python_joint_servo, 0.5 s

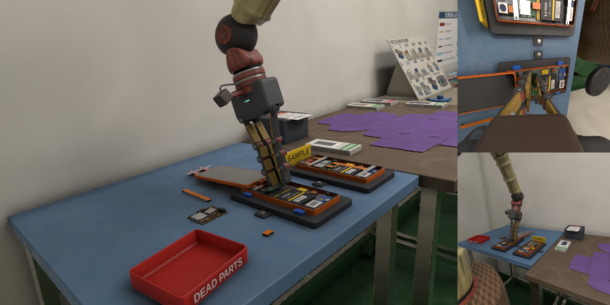R joints -39 28 19 92 7 60 101, 412 344 847, -31 -13 -94, -86 -37 34, 11. Torso joints 145. Base. Camera -174 650 1088, 91 -32 -28, -35 -93 -8
arm.servo_j([-0.679, 0.481, 0.340, 1.607, 0.115, 1.043, 1.768])
arm.gripper.move(0.011)
torso.move(0.145)
base.move(0.000, 0.000, 0.000)

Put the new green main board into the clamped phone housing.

arm.servo_j([-0.690, 0.430, 0.360, 1.658, 0.101, 0.950, 1.784])
arm.gripper.move(0.007)
